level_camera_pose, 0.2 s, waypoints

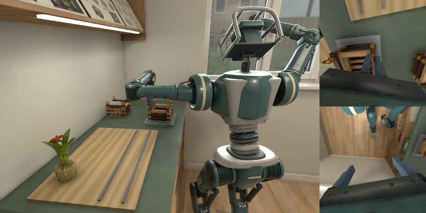R 549 93 1130, 0 100 0, -99 0 -12, 110. L -76 401 1175, 0 100 0, -86 0 51, 13. Base. Camera 550, -1 34 94, 100 2 0
R637523532500600500401500488110 L481600544500600500414500551013 B500500500

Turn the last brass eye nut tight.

L481600544500600500424500565007
